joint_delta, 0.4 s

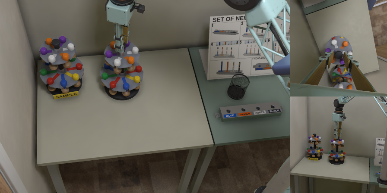R joints -45 43 78 0 60 160, 671 635 1080, 0 0 -100, -90 44 1, 44. Torso joints 142. Camera -424 761 2296, 55 -12 -82, -15 -99 5

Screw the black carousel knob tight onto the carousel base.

R499501498498502136500
